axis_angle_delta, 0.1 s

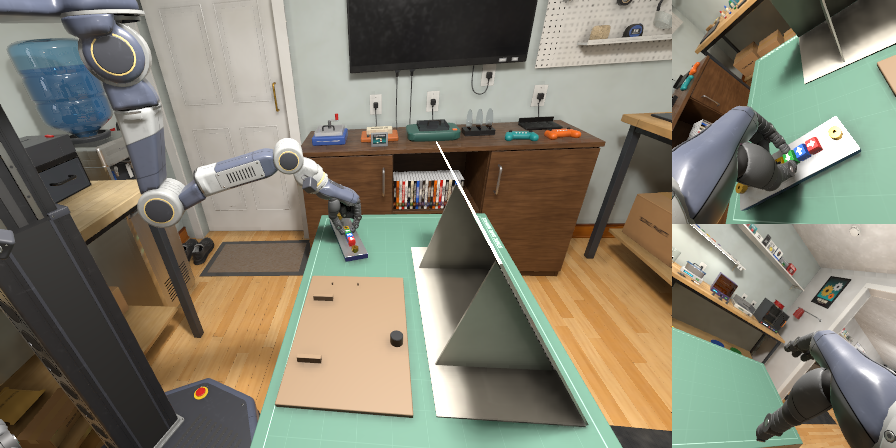R 485 -237 250, 64 -5 -77, 76 -6 64, 96, tips 15 -12 123, 21 106 124, 4 106 125, -13 107 122, -28 104 102. L 420 423 41, 4 0 -100, -79 -62 -3, 2, tips 15 -35 124, 16 -60 125, 7 -45 63, -10 -43 56, -22 -42 51. Base. Camera 734 -234 471, -40 77 -49, 90 43 -7

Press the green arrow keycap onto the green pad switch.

right position: 0.0 0.0 0.0; thumb: 0.0 0.0 0.0; index: 0.0 0.0 0.0; middle: 0.0 0.0 0.0; ring: 0.0 0.0 0.0
left position: 0.0 0.0 -0.3; gripper: 0.0; thumb: 0.2 -1.3 -0.4; index: 0.2 1.4 -0.5; middle: 0.0 0.0 0.1; ring: 0.0 0.0 0.0; little: 0.0 0.0 0.0
base: 0.0 0.0 0.0
